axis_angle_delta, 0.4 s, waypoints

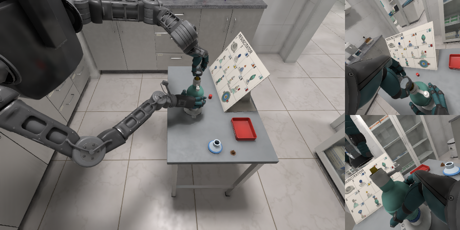R 575 199 123, 30 86 -40, 94 -33 0, 96, tips 15 -13 123, 21 105 124, 4 106 125, -12 107 121. L 578 213 269, 0 -1 -100, -51 -86 0, 38, tips 15 -19 124, 24 -71 125, 7 -72 125, -10 -43 56. Base. Camera 587 -448 748, -12 61 -78, 98 20 0

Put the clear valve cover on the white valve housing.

right position: 0.5 1.2 -0.6; rotation: -0.65 0.21 -0.73 0.2; gripper: 9.1; thumb: 0.0 0.5 0.2; index: 0.0 -0.5 0.1; middle: 0.0 -0.5 0.0; ring: 0.0 -0.5 0.0
left position: 0.0 0.0 0.0; gripper: 2.3; thumb: 0.1 -1.6 -0.3; index: -0.1 0.8 -0.2; middle: 0.0 0.8 -0.3; ring: 0.0 0.1 0.0
base: 0.0 0.0 0.0
